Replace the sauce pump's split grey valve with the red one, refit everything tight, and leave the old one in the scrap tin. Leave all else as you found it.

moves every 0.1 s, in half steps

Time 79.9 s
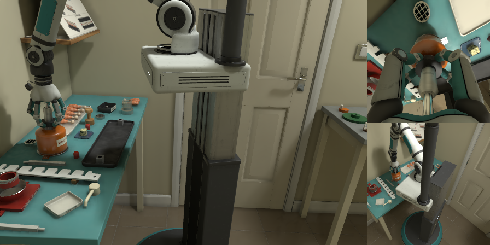C523 R375615510500600499600500509050t500467645i532490645m519527645r480527645l468489645e423462506

hold
R502498501
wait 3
Rt500517492i476507488m485480488r515480488l524508488
Rt500503499i495501499m497496499r503496499l505501499
Rt500499500i500500501m500500501r500500501l500500501
Ri501500500m500501500r499500500l500499500
Rt500500499r500500499l500500499
Rt500500499i500500499m500500499r500500499l500500499
Rt500497499i502499499m501502499r498502499l497499499
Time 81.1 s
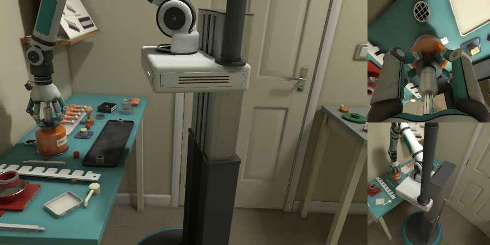C523 R375614510500600499600500509056t500464645i534489646m521529646r478529646l466489646e423462506

Rt500497500i503499500m502502500r498502500
Ri503499500m502502500
Rt500499501r499502501l498499501
R502500501500484500500t500499501i502499501m501502501
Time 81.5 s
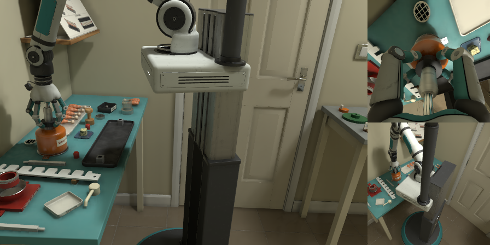C523 R375615510500600499600500509061t500461645i537488646m523531646r477531646l463488645e423462506

R502500501500444500500t500498501r499502501l498500501
R502500499500410500500m501501501
R502498501500398500500i501500500
R502498501500396500500r500501500
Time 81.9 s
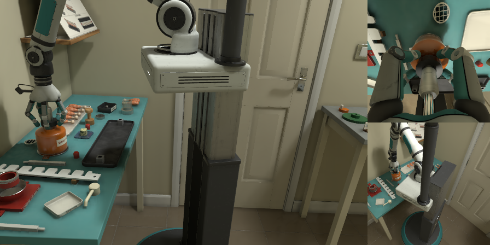C523 R375615510500600500579500562065t500460646i538487647m524533647r476532647l462488646e422462505

R502498501500396500500
R502498501500396500500
R502498501499396502500
R502498501499396502500
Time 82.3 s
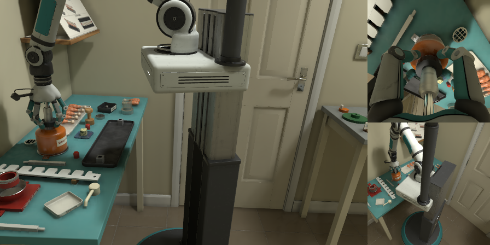C523 R375615510500600500512500599065t500459646i539488647m524533647r476533647l461488646e423462505

R502498501500396500500
R502498501500396500500
R502498501500396500500
R502498501500396500500
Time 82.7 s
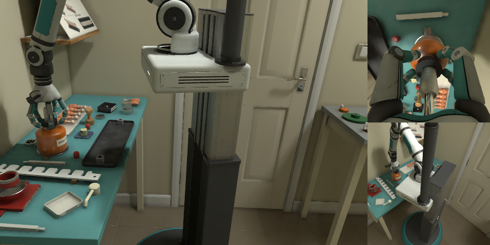C523 R375615510500600500438500578065t500459646i539488647m524533647r476533647l461488646e423462505

R502498501500396500500
R502498501500396500500
R502498501500396500500
R502498501500396500500
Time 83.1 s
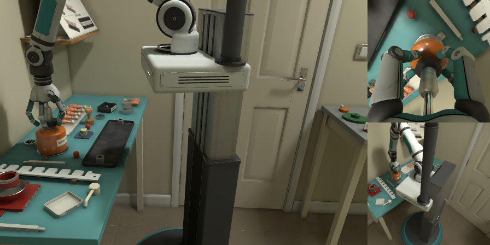C523 R375615510500600500401500511065t500459646i539488647m524533647r476533647l461488646e423462505

R501498502500396500500
R501498502500396500500
R502498501500396500500
R502498501500396500500
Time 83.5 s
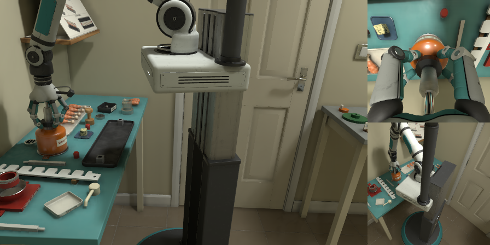C523 R375614510500600500422500438065t500459646i539488647m524533647r476533647l461488646e423462505

R502498501500396500500
R502498501500396500500
R502498501500396500500
R502498501500396500500
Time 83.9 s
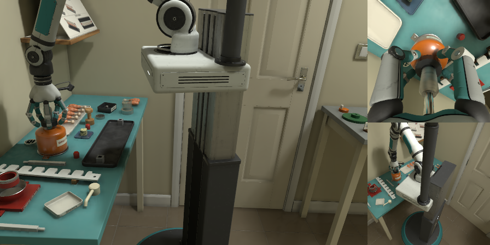C523 R375614510500600500489500401065t500459646i539488647m524533647r476533647l461488646e423462505

R502498501499396502500
R502498501499396502500
R504498501500398500500
R502498501500396500500
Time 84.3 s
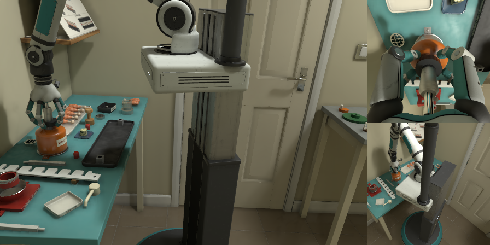C523 R375614510500600500562500422065t500459646i539488647m524533647r476533647l461488646e423462505

R502498501500396500500
R502498501500412500500
R502498501500452500500
hold
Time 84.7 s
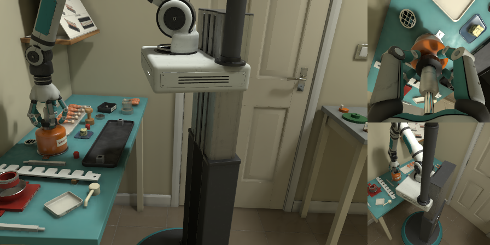C523 R375614510500600500596500471065t500459646i539488647m524533647r476533647l461488646e423462505

hold
Ri499500500m499498500r501499500
Rt500504500i496501500m497496500r503496500l504501500
Rt500507500i492502500m495493500r505493500l507502500
Rt500510500i490503500m494492500r506492500l510503500
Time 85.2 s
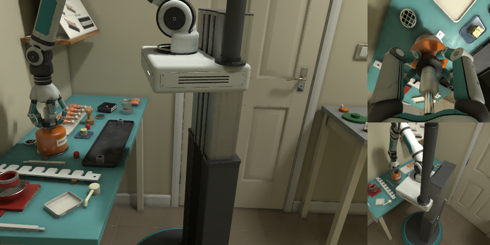C523 R375614510500600500596500471057t500463646i536488647m521529647r478530647l464489646e423462505

Rt500510500i490503500m496495500r503496500l510503500
Rt500503499i495502498m496495498r503496498l504501499
Rt500514493i479507489m486480488r513482489l519506490
Rt500525486i465511478m478468477r522470478l533510479
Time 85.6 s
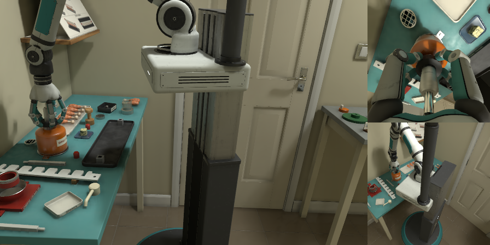C523 R375614510500600500596500471052t500466647i533489647m520528647r480527647l468490647e423462505

R502498501500502500500t500530483i460513474m475465472r525466474l539512474
R502496501500536500500
R502496501500578500500r524467475l538512476
R502496501500598500500
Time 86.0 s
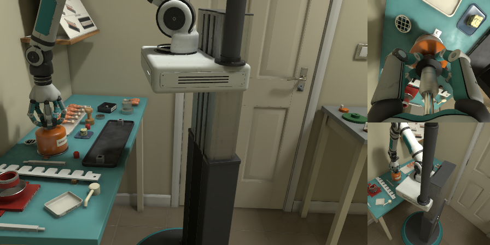C523 R375615510500600500584500445050t500467646i532490646m520527647r481527646l469490646e423462505

R502496501500602500500
R502496501500604500500
R504496501500604500500
R504496501500604500500
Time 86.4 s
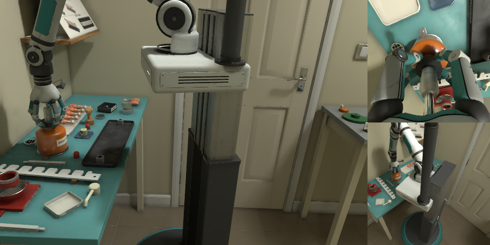C523 R375615510500600500521500402050t500467646i532490646m520527647r481527646l468490646e423462505

R502496501500604500500
R502496501500604500500
R504496499499604502500
R502496499499606502500
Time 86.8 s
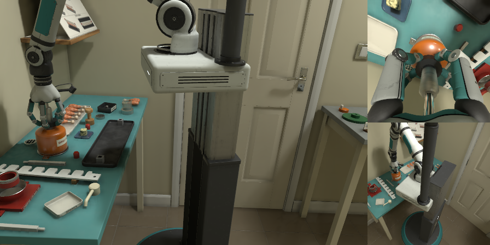C523 R375615510500600500446500416050t500467646i532490646m519527646r480527646l468490646e423462505

R502496501498606499500
R502496501498604499500
R502496499500604500500
R502496499500604500500
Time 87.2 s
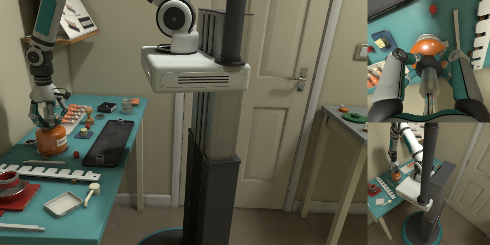C523 R375615510500600500402500479050t500467646i532490646m519527646r480527646l468490646e423462505

R502496499500604500500
R502496499500604500500
R502496499500604500500
R502496501500604500500
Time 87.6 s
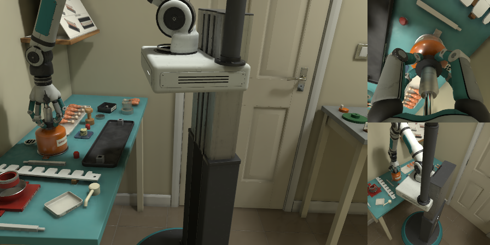C523 R375615510500600500416500555050t500467646i532490646m519527646r480527646l468490646e422462505

R502496501500604500500
R502496499500604500500
R502496499500604500500
R502496501500604500500
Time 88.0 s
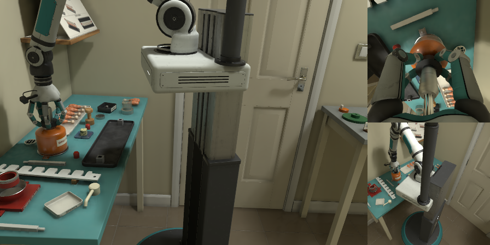C523 R375615510500600500479500598050t500467646i532490646m519527647r481527646l468490646e422462505

R502496501500604500500
R502496499500604500500
R502496501500604500500
R502496501500604500500
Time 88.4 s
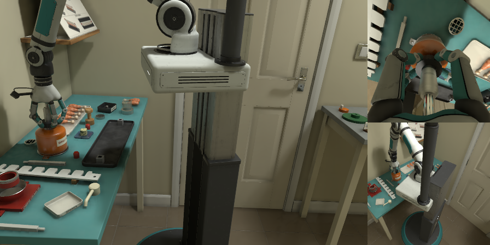C523 R375615510500600500555500584050t500467646i532490646m520527646r481527646l468490646e422462506

R502496501500604500500
R502496501500604500500
R502496501500602500500
R502496501500570500500
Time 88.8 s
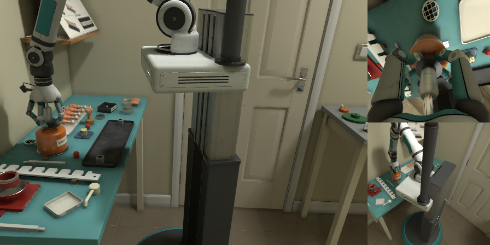C523 R375615510500600500598500521050t500467646i532490646m520527646r481527646l468490646e422462505

R502496501500528500500
hold
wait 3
R504494501
hold
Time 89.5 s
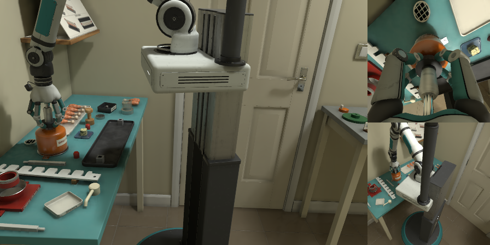C523 R375615510500600500600500509050t500467646i532490646m519527646r481527646l468490646e422462505

hold
Rt500518492i475508488m484477487r516479488l525508488
Rt500503499i495502499m497496499r503496499l505501499
Rt500499500i500500501m500501500r500500501l500500501
Ri500500499r500501500l500500499
Rt500500499i500500499m500500499r500500499l500500499
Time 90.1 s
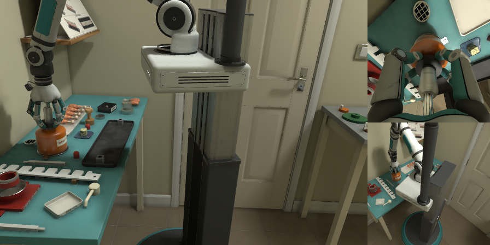C523 R375615510500600500600500509055t500464646i534489647m521529647r479528647l466489647e423462505

Ri500500499m500500499r500500499l500500499
Rt500497499i503500499m502503499r498503499l497499499
Rt500495500i505499500m504506500r497505500l495499500
Rt500495500m503505500l495499500
Rt500498500m502502500l497499500
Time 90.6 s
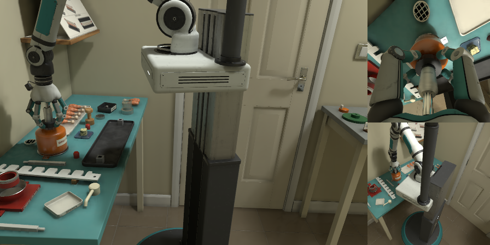C523 R375615510500600500600500509064t500459646i538488646m524533647r477532646l462488646e423462505

R502498501500486500500t500500501l499499500
R502498501500448500500
R502498501500418500500
R502498501500406500500
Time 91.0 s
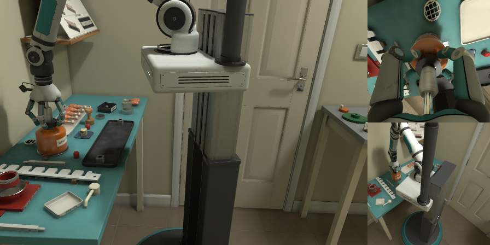C523 R375615510500600500591500542065t500459647i539487647m524533646r476533646l461487646e423462505

R502498501500404500500
R502498501500404500500
R502498501500404500500
R502500501500404500500
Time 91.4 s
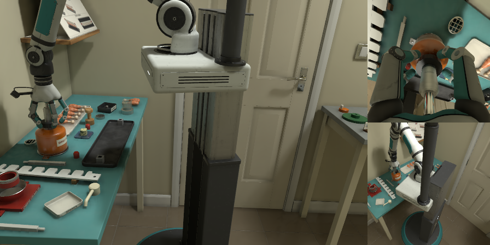C523 R375615510500600500539500592065t500459647i539487647m524533646r476533646l461487646e423462505

R502500501500406500500
R502498501500406500500
R502498501500404500500
R502498501498404499500
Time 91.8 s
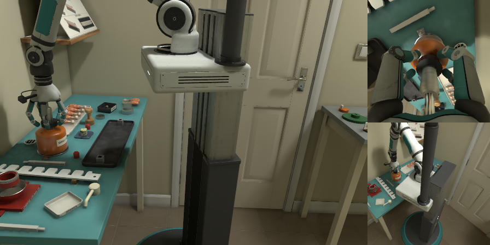C523 R375615510500600500469500595065t500459647i539487647m524533646r476533646l461487646e423462505

R502498501498404499500
R501498502500404500500
R501498502500420500500
R502498501500458500500
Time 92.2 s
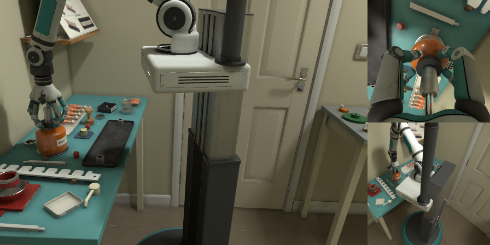C523 R375615510500600500416500554065t500459647i539487647m524533646r476533646l461487646e423462505

R502498501500488500500
hold
hold
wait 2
R502500501
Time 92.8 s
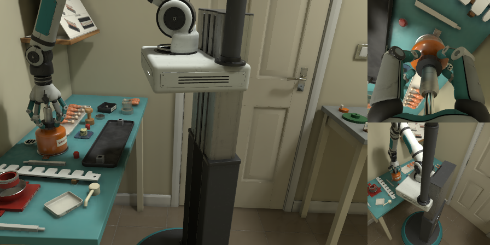C523 R375615510500600500413500550065t500459647i539487647m524533646r476533646l461487646e423462505

R502502501
hold
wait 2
Rt500503500i497501500m498498500r501498500l501501501
Rt500507500i494502500m496495500r503495500l505502501
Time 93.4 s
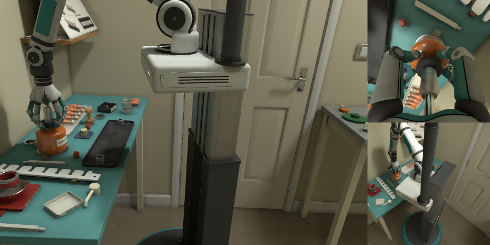C523 R375615510500600500413500550063t500461647i538488647m524532646r477532646l461488647e422462505

Rt500510500i491503500m494493500r505493500l508503500
Rt500511500i490503500m494491500r507491500l510503500
Rt500501500i499500500m500501500r502498500l505502500
Rt500505498i494502498m496495498r504495498l505501498
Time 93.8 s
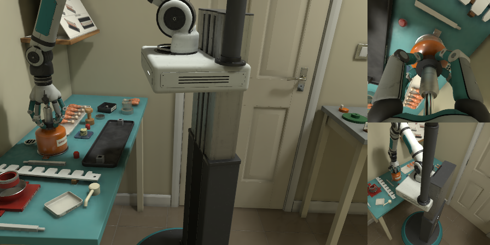C523 R375615510500600500413500550055t500466648i534489648m521530648r479529648l467490648e422462505

Rt500517491i478507489m486481489r514481489l521507489
Rt500528485i464512479m477469479r522470479l534511479
R502498501499510502500t500532482i459513473m475465473r525466473l539512474
R502496501499536502500l538512475
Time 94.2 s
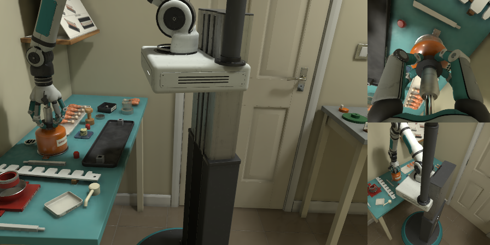C523 R375615510500600500417500556051t500468646i532490646m520528646r480528646l469490646e422462505

R502496501500558500500i461512474
R502496501501566498500i461513474m475466474r524466474
R501496502500562500500
R501496502500554500500
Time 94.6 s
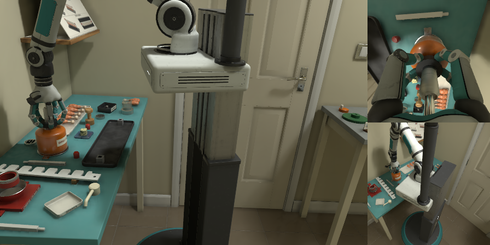C523 R375615510500600500451500587051t500468646i532490646m520528646r480528646l469491646e422462505

R501496502500548500500
R501496502500546500500
R501496502500544500500
R501496502500544500500
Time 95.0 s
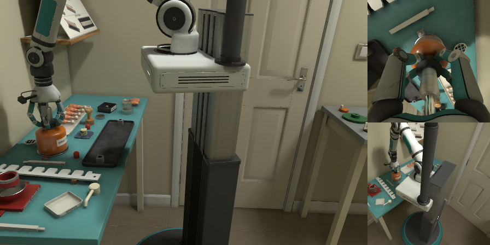C523 R375615510500600500483500599051t500468646i532490646m520528646r480528646l469491646e422462505

R501496502500544500500
R501496502500544500500
R501496502500544500500i461514474l538510476
R501496502500544500500
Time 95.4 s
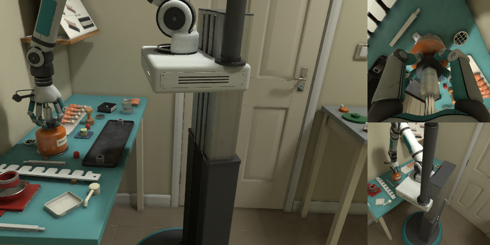C523 R375615510500600500516500599051t500468646i531487646m523526646r483529646l469493646e422462505

R501496502500546500500i462517474m472468474r520464475l538507476
R501494502500548500500
R501494502501542498500i463519474m470470474r518463475l539504476
R501494502501530498500
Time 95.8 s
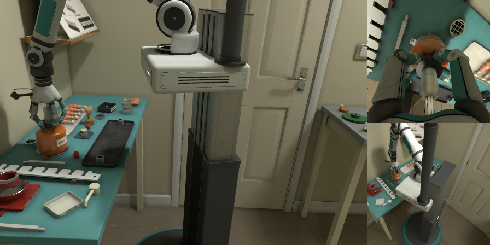C523 R375615510500600500544500590051t500468646i531487646m523526646r483529646l469493646e422463505

R503494503500522500500i463520474m469470474l539504476
R503494503500520500500
R503494503500520500500i463521474m468471474r517462475l539502476
R502498501500496500500
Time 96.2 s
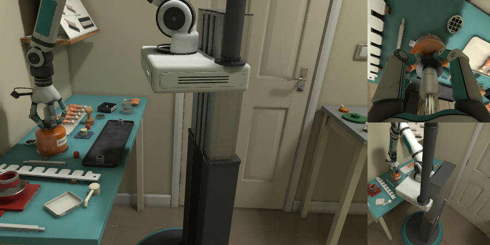C523 R375615509499600500552500586051t500468646i531487646m524526646r484530646l469493646e422462505

Ri464523474r515461475l540501476
hold
hold
hold
R504498501500518500500
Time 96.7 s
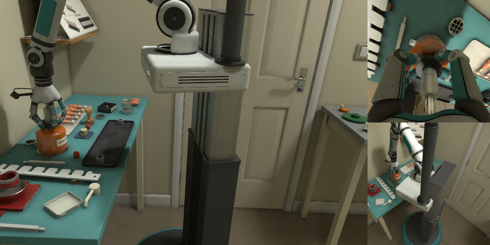C523 R375615510500600500547500588051t500468646i531488646m522527646r482528646l469492646e422463505

R504498501500530500500i463522474m468471474l540502476
R504498501501534498500
R502498501500496500500t501530483i464524474r515460475l540500476
hold
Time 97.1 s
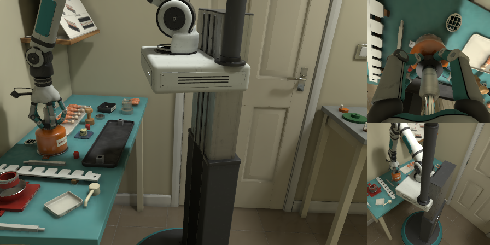C523 R375615509500600500553500585051t500468646i531488646m522527646r482529646l469491646e422462505

hold
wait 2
Rt501525488i468517480m475473480r517468480l534505481
Rt500510496i487507495m489490495r506486495l514501495
Rt500499500i500500501m499500500r500500501l501500500
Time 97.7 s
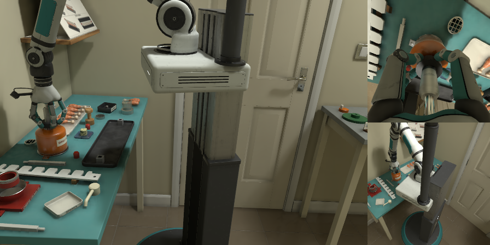C523 R374615510499600500550500586051t500468646i532489646m521527646r481529646l469490646e422462505

R504492501i501500500m500501500r499500500l500499500
R504474501l500499500
R502450501t500500499i500502499m499501499r499499499
R502420501500502500500t500498499i501501499m500501499r499501499l498499499
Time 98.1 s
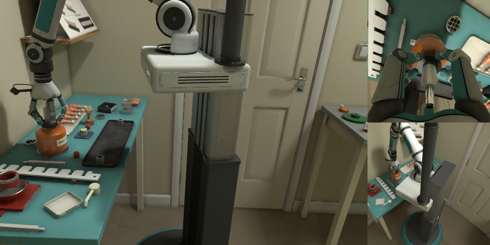C523 R375610510499600500552500585054t500466646i534489647m522529646r480529647l467489646e425459505

R502402499t500493500i505499500m503505500r496505500l494498500
R511406490500494500500t500492500i507498500m504506500r495506500l492497500
R523420477500484500500i506498500
R541448455501478498500t500497500m501502500r498502500
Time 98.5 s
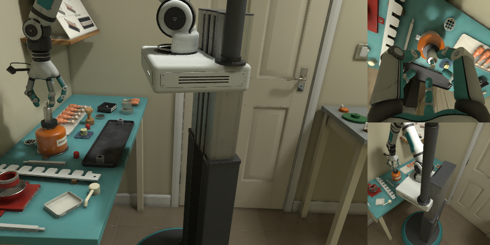C523 R377591507499600500548500588068t500458646i539487646m525534646r476534646l461487646e438446503

R558476437501474498500
R569504425499470498500
R572520422498468499500
R572532424500466500500
